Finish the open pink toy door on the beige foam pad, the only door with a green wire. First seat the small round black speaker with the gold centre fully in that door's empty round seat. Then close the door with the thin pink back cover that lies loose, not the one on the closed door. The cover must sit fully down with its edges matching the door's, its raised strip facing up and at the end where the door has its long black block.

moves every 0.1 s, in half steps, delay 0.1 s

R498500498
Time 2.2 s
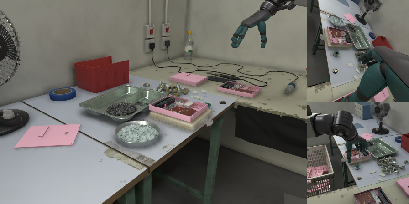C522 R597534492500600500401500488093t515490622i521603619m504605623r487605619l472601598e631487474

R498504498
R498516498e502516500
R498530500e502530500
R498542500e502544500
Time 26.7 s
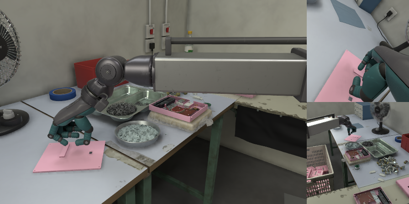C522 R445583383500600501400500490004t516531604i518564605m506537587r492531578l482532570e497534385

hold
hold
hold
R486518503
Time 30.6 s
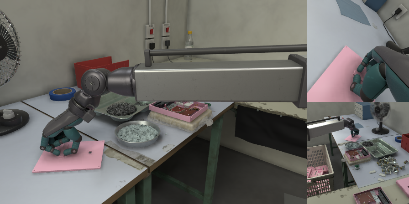C522 R439592384500600500401500489000t517536605i519558604m507532571r493528565l483530557e491541387

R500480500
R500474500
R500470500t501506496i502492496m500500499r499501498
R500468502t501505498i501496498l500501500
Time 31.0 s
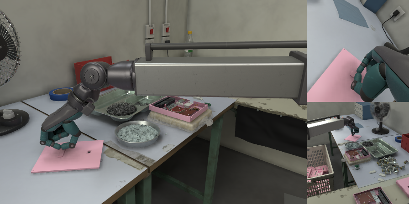C522 R440586384500600500401500489000t518540602i520551601m507532570r492529565l483531557e492537387

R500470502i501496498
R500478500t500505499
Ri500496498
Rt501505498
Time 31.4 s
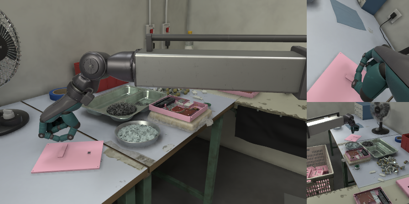C522 R440582384500600500401500489000t517541603i521551601m507532570r492529564l483531557e492532387

Ri500495497
Rt501503498i501498498m500501502r500500501l500500502
Rt500496500i499506501m500501507r500499505l500500504
Rt499492502i498512503m500502509r500501510l500499510
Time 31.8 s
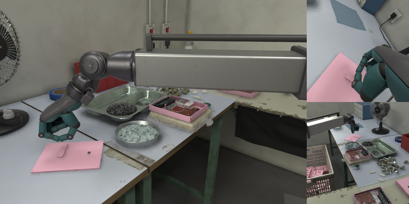C522 R440582384500600500401500489000t518540602i520554602m507533574r492528567l482531559e492533387

Rt499490502i498513503m500502512r500501508l500500508
Rt500492503i498508502m499503511
Rt500496500r499501503l500501502
Rr499501503l500501502
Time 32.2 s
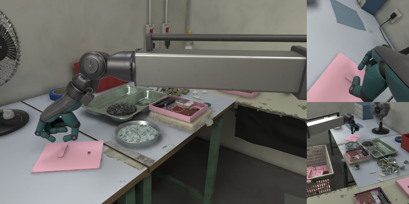C522 R440582384500600500401500489005t517531604i518565605m506536586r491530576l482531566e492533387

Rt500500499m500501501l500501502
Rr500501502l500501502
Rl500501502
hold
Rl500500503
Rl500500501
R498514500l500500501
R496534500500498500500l500500501
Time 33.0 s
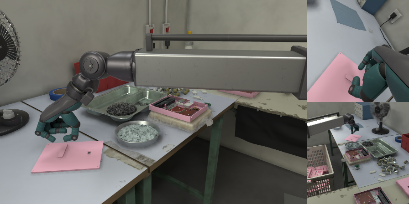C522 R439583384500600500401500489005t517531604i518565605m506536587r491531578l482532570e492533387

R494542499
R496540500
R498532500
R500524500
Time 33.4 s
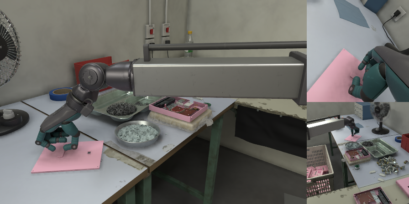C522 R439591384500600500401500489005t517531604i518565605m506536587r491531578l482532570e491541387

R500514500
R500504500
hold
hold
R500502500i500500501
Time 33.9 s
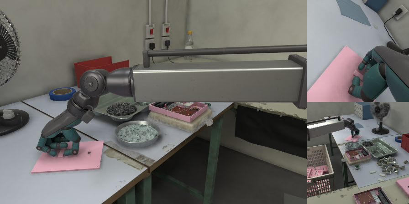C522 R439593384500600500401500489005t517531604i518564604m506536587r491531578l482532570e491542387

Rt500502500i500498501
Rt500505500i500496500
Ri500496500
Rt500502500i500496499
Rt500498500i500496500
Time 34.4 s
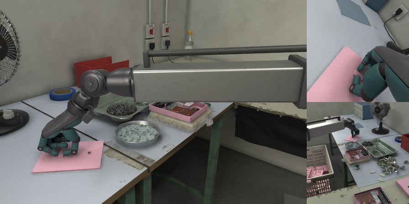C522 R439593384500600500401500489000t517533604i519558604m506536587r491531578l482532570e491542387

Ri500496499
Rt500499499i500500501
Rt500503499i500499499m500500499r500500499l501500499
Rt501505498i501498498m500498496r500499496l501500497
Rl502499496
Rt501504498i501496498m500498496r500499496l501499496
